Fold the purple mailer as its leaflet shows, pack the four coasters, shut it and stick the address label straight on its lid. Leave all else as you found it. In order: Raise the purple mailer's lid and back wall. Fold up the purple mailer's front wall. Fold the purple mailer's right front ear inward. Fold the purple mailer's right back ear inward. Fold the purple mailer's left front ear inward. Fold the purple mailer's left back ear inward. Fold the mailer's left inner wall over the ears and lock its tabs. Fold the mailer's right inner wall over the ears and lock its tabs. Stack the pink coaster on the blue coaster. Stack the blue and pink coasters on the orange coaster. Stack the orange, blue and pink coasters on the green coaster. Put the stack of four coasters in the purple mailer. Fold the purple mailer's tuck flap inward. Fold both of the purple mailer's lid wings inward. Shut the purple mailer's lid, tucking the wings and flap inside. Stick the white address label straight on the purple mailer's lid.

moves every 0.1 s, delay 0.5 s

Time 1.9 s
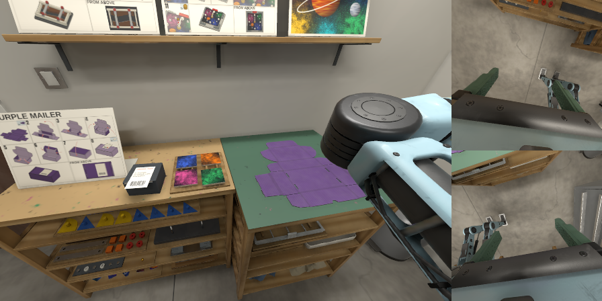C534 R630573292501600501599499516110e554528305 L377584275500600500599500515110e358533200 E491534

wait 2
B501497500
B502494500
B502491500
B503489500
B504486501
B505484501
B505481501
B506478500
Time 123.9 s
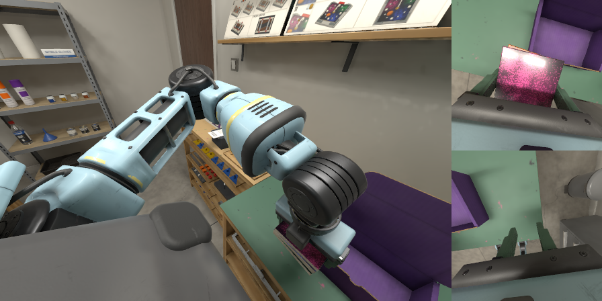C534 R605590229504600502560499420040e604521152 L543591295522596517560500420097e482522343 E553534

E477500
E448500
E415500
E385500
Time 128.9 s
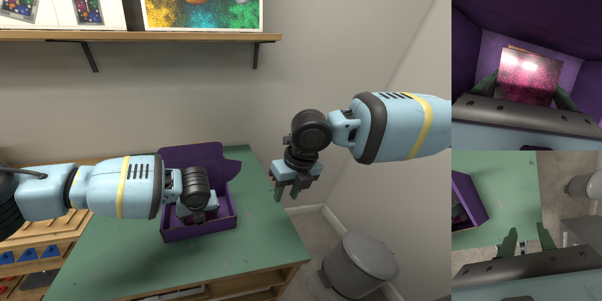C534 R543590324500600504598499521040e612521291 L477621329492596527597501525097e416542282 E488534

hold
R500500500500500500504 L500499500500500500510
L500500500
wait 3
R496497501495504504500 L500491499500500499500
R490492504488510509500 L500476499
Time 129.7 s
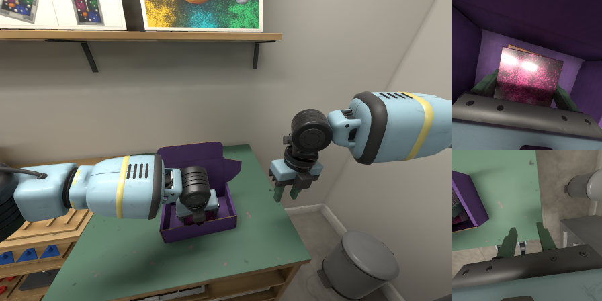C534 R543590324500600504598499521040e612521291 L477621329492596527597501525097e416542281 E488534

R486489506483513512500 L499463500500501499500
R485488507481514514500 L499457499e493474494
R484487507482515514500 L494457497501505500500
R484487508482515514500 L487460495503511500500
R484487508482515514500 L479466492504518499500
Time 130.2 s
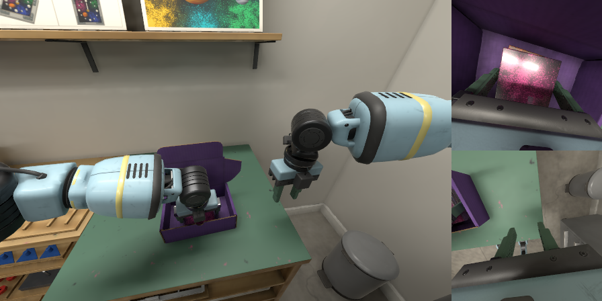C534 R542590324498600501598502519044e612522291 L477620329492596527597501525107e416542281 E488534

R484486508482515513500 L471473489506524499500
R484486508481514513500e496509505 L467476488507527499500e452493468
R484485509481514514500 L467477487507528499500e453496464
R485485510482515514500e499517504 L468477489507528499500e455502462
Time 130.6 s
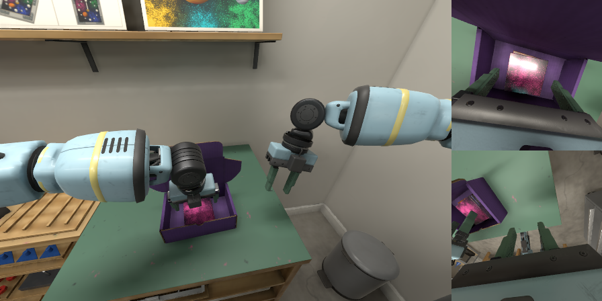C534 R536584327476595478597523495044e611525294 L476602328494596528598500522107e412532278 E488534

R485486510482515514500e502525504 L469480492507528499500e462507464
R485485511482515514500e502528503 L472482499507528499500e470507468
R485484512482515514500e502529502 L476485507507528499500e479510477
R486484512481515514500e502529501 L478487512507528500500
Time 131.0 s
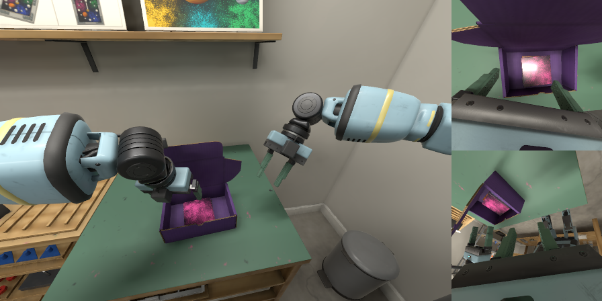C534 R529578330452579462587536466044e609530296 L465590324506593536599498489107e394527268 E488534

R486484512481515514500e503529499 L479488515507529500500
R486485513482515514500e502528499 L480488516507529499500
R484485515482515514500e500529498 L479489515507528499500
R482488518482514514500e496531499 L479489515508528500500
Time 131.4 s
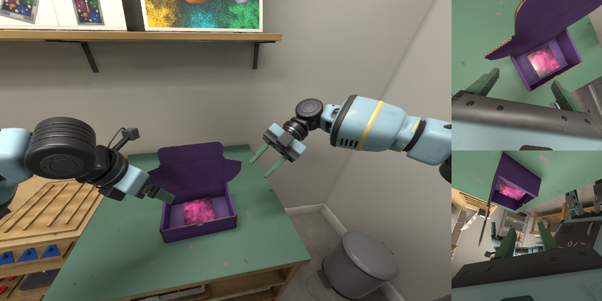C534 R522572335428555457568539438044e609540298 L451581321524589539586499449107e377529252 E488534

R478492522482514514500e491532500 L479489515508529500500
R483495518486511510500e491525501 L485492510505521499500
R492497508494505505500 L494496505503510499500
hold
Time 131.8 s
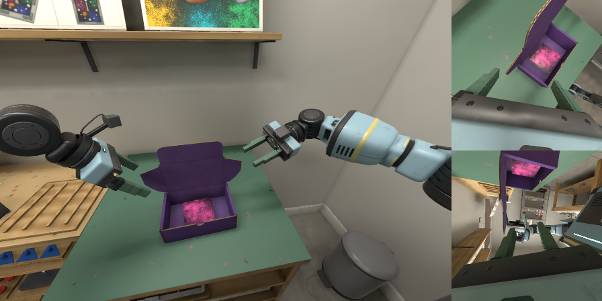C534 R517565339413530462547532418044e610552298 L443576326539585534561503421107e372534247 E488534

hold
R500500500
L499500500
hold
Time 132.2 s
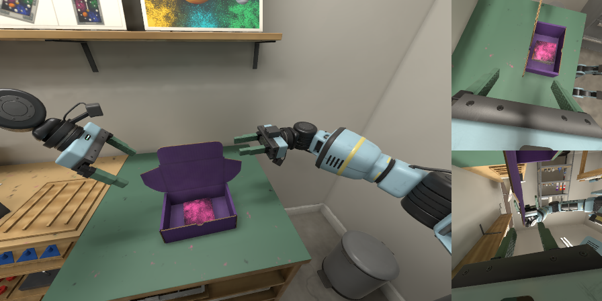C534 R508561348403502478522513403044e607564298 L434571332554581522522512403107e374538250 E488534

L499499500
L499500500500500501500
hold
hold
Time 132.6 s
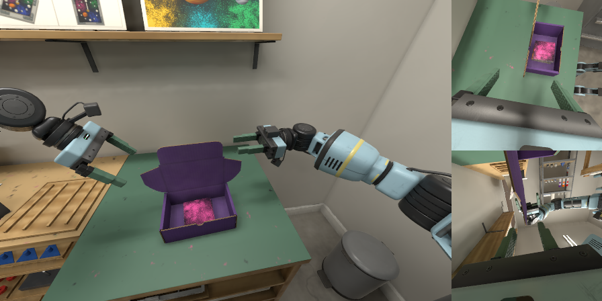C534 R507560348402501479521513403044e607565298 L434571332555581522520513403107e374538250 E488534

R498500500499500500500
R487499500497500500500e492505503
R476499499496500499500e483512507
R470500497497500499500e479516507
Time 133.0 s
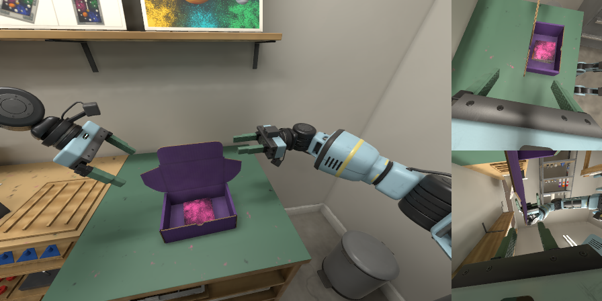C534 R507560349402501479521513403044e607565298 L433570332554581522520513403107e374538250 E488534

R471500495e481516505
R480500495e487511503
R489500497e491507502
R495500499
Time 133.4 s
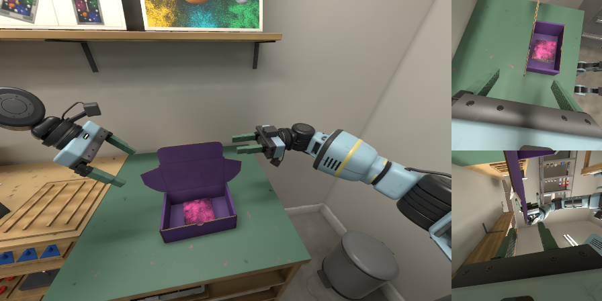C534 R505560349402500479521511403044e605566299 L433570332554581522520513403107e374538250 E488534

hold
hold
hold
R500499500500500500460
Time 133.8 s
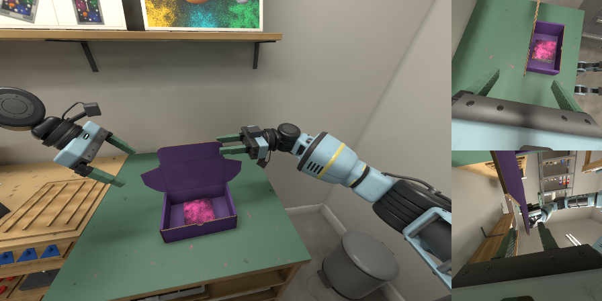C534 R494560347402501478522508403044e598571301 L433571332554581522520513403107e374538250 E488534

R500499500500500500460
R500500500500500500460
R500500500500500500473
hold
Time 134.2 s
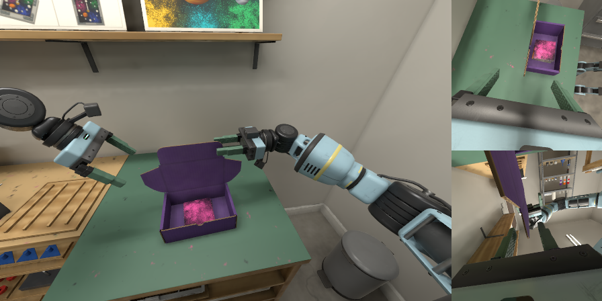C534 R493561347402501479521509403044e597573301 L433571332554581522520513403107e374538250 E488534

hold
R500500501
R499502505
R498504508502500500500e491506502
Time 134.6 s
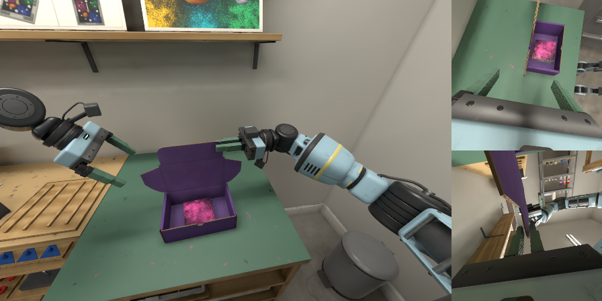C534 R493560347402501479521509403006e597573301 L433571332554581522520513403107e374538250 E488534

R499506506512500503500e487517500
R500508502526500506500e488523496
R502512494538500509500
R503515488547500510500
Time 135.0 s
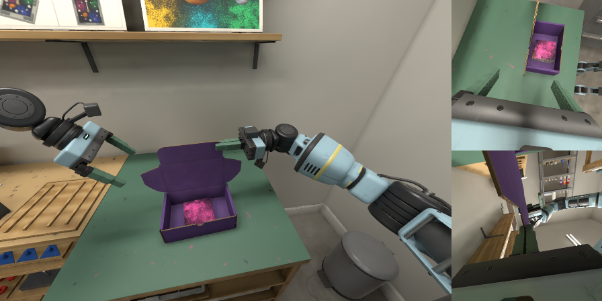C534 R492560347402501479521508403002e596573301 L433571332554581522520513403107e374538250 E488534

R503519487552499511500
R503522489554499511500e499524488
R502524492555499511500e497523488 L500500501
R502525495555499511500e493522489
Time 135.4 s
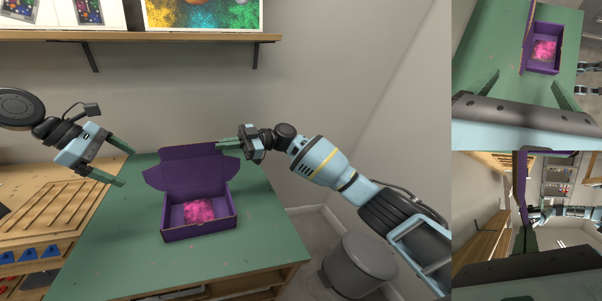C534 R492561348402501479520534408002e592577301 L433571333554581522520513403107e374538251 E488534

R501526499554499511500e489520490
R500525503554500511500e486518492
R499523507553500510500e484514495
R498521510549500509500e484511498
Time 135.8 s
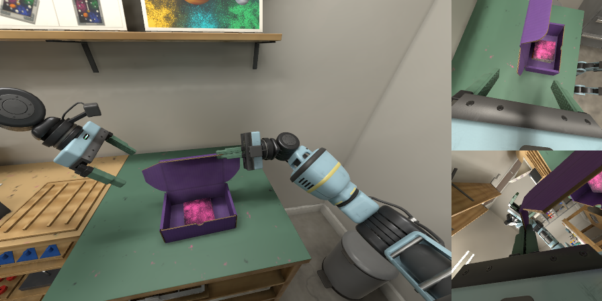C534 R493566343402500479511586451002e593587296 L433571332554581522520513403107e374538251 E488534

R498516510541501508500e486507499
R498512509531501506500
R499509507519501503500
R500505503506501500500
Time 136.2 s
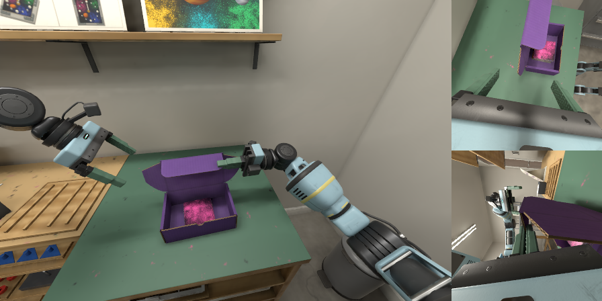C534 R494575342402499478493595529002e588596292 L433570333554581522520513403107e374538251 E488534

R502500494486501496500
R503494486466501492500
R503488485454500489500
R503483488448500489500e521488502
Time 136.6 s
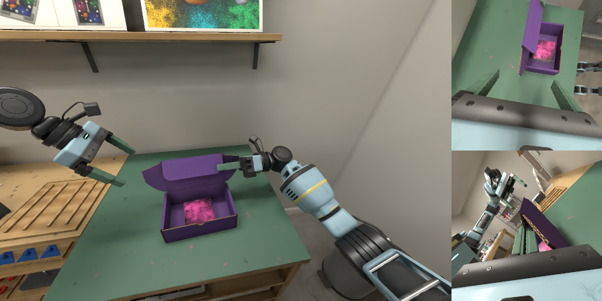C534 R493581346403500477481557580002e582599292 L433570332554581522520513403107e374538251 E488534

R502480494448500489500e519483507
R501480497451499489500e514481508
R500486499469499493500
R500494500489500497500
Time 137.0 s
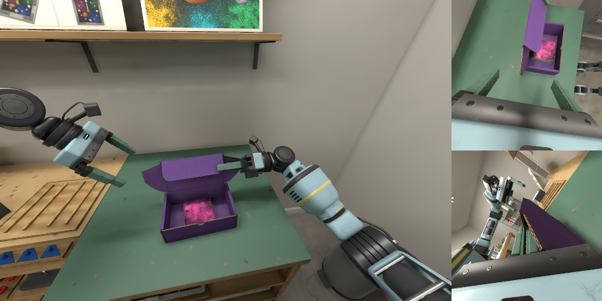C534 R493578343402500479487578561002e584599291 L433571332554581522520513403107e374538250 E488534

hold
hold
hold
hold
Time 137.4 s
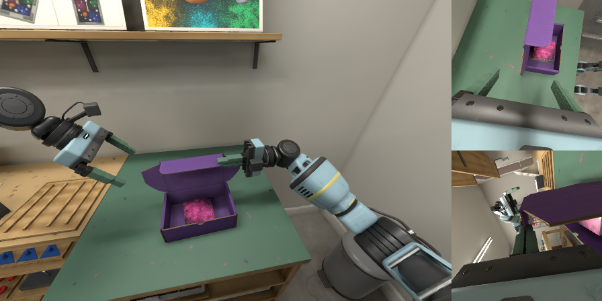C534 R494570340402501478502600493002e592593293 L433570332554581522520513403107e374538250 E488534

R500499499
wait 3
R501499500500500500540 L500500500500500500460
R501499500500500500540 L500500500500500500460
R500499500501500500540 L500500500500500500460
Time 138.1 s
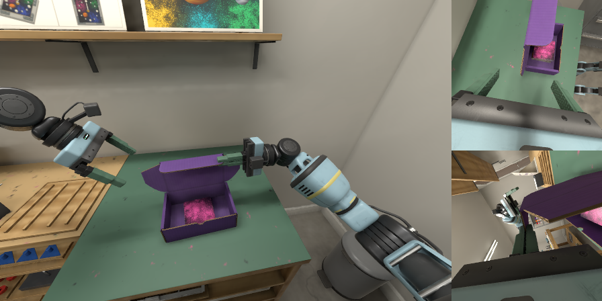C534 R494570340402501478503599488002e592592293 L433571332554581522520513403107e374538250 E488534

R500501500501500500527 L500500500500500500460
L500500500500500500467
R500501500
hold
hold
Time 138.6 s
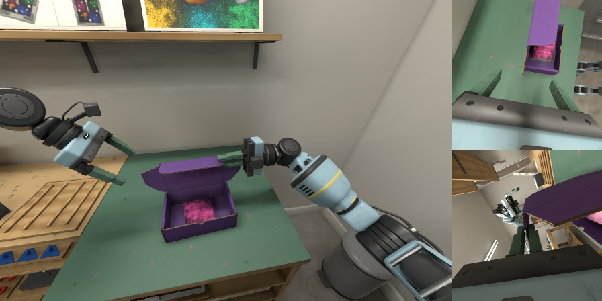C534 R494569340402500478503599488010e593592293 L433571332554581522520513403098e374538250 E488534

R505500501498500500500 L500501504496500499500
R517499505496500499500 L501503514488500497500
R527499508495500499500 L503503517486500497500
R533498509495500499500 L503502510
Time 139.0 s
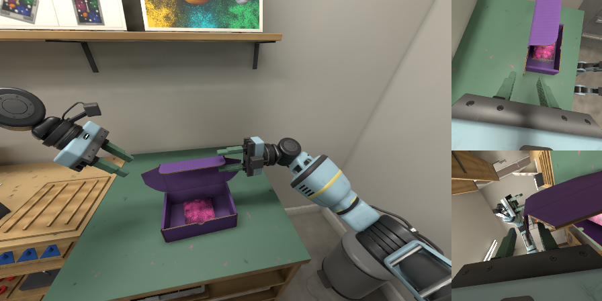C534 R494569340402501478503599489044e593592293 L433571332554581522520513403044e374538250 E488534

R529498507501498498500 L501500502498500500500
R520498505513493497500
R514499506522489496500
R512499507525487495500 L499501501
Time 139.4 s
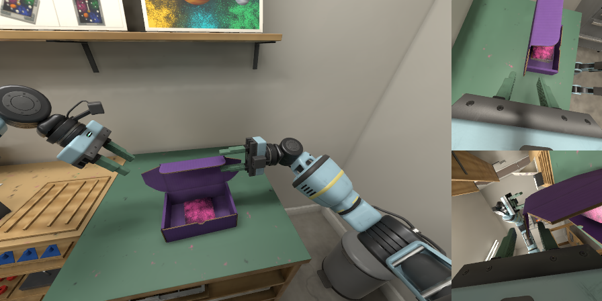C534 R496569340402500478503599487044e594592293 L433571334555582518520508402044e377538255 E488534

R512500506525487495500
R512499506525487495500
R512500507525488495500e492475514
R511500507525488495500
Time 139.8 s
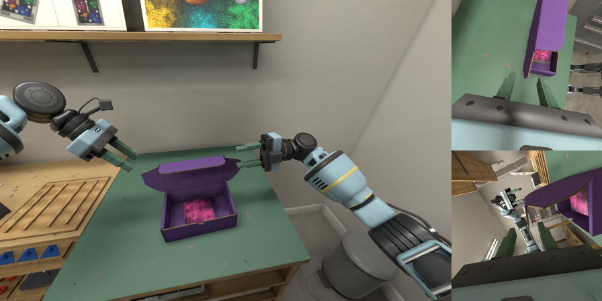C534 R509569344404504474507599491044e598588293 L434571338557582510520498402044e381538259 E488534

R509500507526488495500
R504500506526487495500
R500500505525487494500
R497500505525488494500
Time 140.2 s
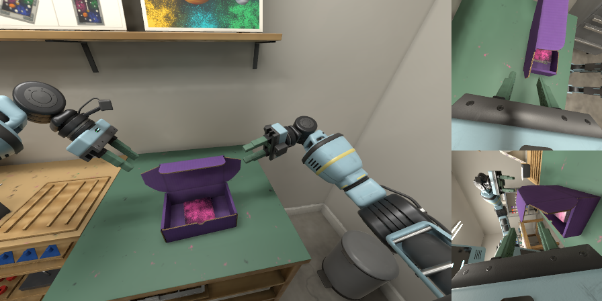C534 R515568347411523461512595530044e592579300 L434571337557582510520498402044e381538259 E488534

R496500506525488495500
R495500506525488495500
R495499506525488495500
R496499506525487495500
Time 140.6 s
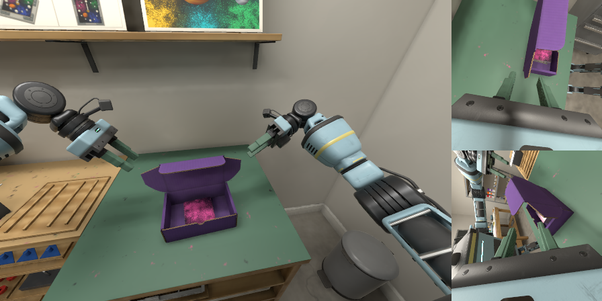C534 R518568349419542458509579561044e589570305 L434571338556582510520498402044e381538259 E488534

R496499507525487495500
R496498507525488496500e503491501
R496499506521490497500
R499499503511495498500
